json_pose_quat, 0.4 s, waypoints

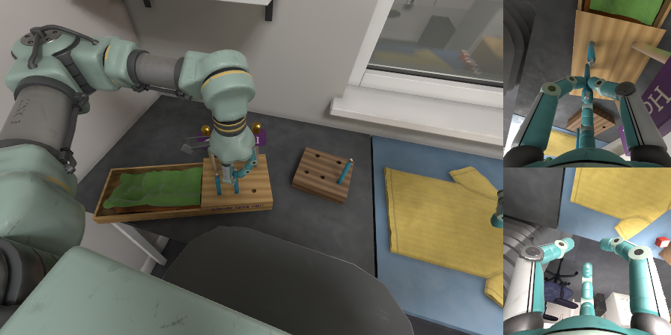R 347 -308 250, 0 0 -100, -17 -99 0, 44, tips 0 -30 147, 26 15 147, -26 15 147. L 377 166 131, -1 0 -100, 43 90 0, 6, tips 0 10 146, 9 -5 146, -11 -6 146. Base. Head 19 52. Camera 96 24 559, 58 21 -79, 33 -94 0
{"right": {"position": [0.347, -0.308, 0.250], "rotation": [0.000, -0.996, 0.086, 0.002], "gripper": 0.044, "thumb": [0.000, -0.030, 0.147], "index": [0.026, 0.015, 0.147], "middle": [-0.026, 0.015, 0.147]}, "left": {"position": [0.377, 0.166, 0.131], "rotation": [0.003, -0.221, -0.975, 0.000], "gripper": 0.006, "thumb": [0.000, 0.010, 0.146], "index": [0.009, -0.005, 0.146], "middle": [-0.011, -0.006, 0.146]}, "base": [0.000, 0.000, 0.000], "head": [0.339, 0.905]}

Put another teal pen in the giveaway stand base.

{"left": {"position": [0.377, 0.167, 0.121], "rotation": [0.002, -0.221, -0.975, 0.000], "gripper": 0.000, "thumb": [0.000, 0.000, 0.140], "index": [-0.004, 0.003, 0.138], "middle": [0.002, 0.002, 0.138]}}
